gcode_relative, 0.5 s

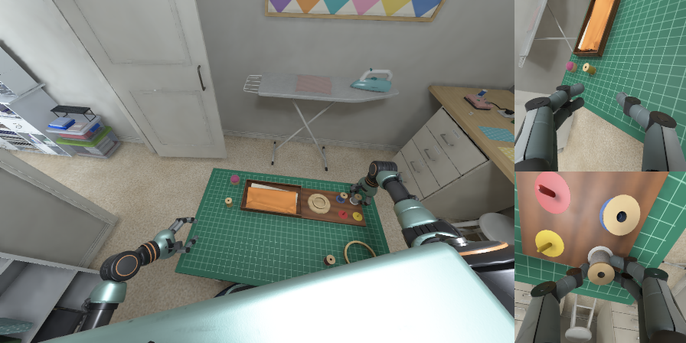R 420 -589 827, 0 -7 -100, 100 0 0, 25, tips 0 -22 145, 12 21 146, -12 19 146. L 383 177 935, 50 -59 -64, -79 0 -62, 46, tips 0 32 146, 12 -31 147, -12 -31 147. Base. Head -12 53. Camera 125 -16 1587, 59 -12 -80, -21 -98 0

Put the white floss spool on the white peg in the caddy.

T1 G91 G1 X0.0 Y0.0 Z0.0 A0.0 B0.0 C0.0 S40.5
T1 M100 (thumb) 0.0 -15.6 2.2
T1 M100 (index) 0.0 14.9 1.3
T1 M100 (middle) 0.0 14.8 1.3
T2 G91 G1 X0.0 Y0.0 Z0.0 A0.0 B0.0 C0.0 S45.9
